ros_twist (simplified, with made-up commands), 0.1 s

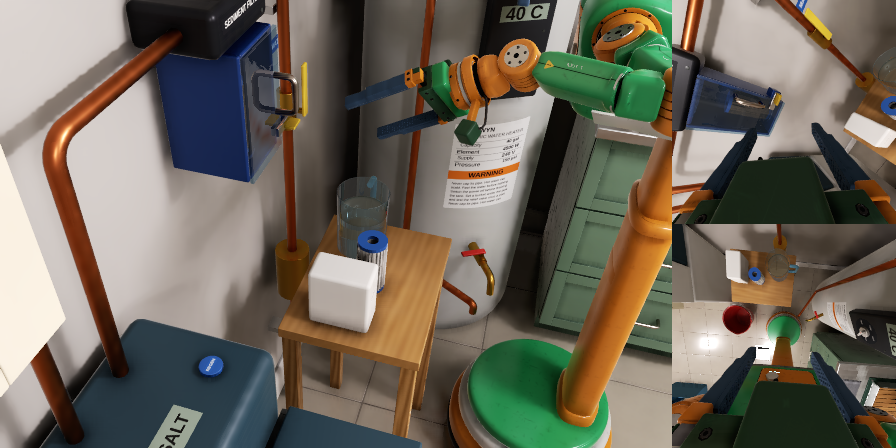R 228 19 1212, 0 0 -100, 0 -100 0, 80. L 408 313 1103, 87 -1 -50, -44 -49 -75, 80. Camera 217 1123 1593, 22 -74 -64, -96 -30 1

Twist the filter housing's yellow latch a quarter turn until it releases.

right_twist: {linear: {x: 0.000, y: 0.000, z: 0.000}, angular: {x: 0.00, y: 0.00, z: 0.00}}
right_gripper: {position: 0.080}
left_twist: {linear: {x: 0.061, y: -0.021, z: -0.051}, angular: {x: 0.52, y: -0.49, z: -0.26}}
left_gripper: {position: 0.080}
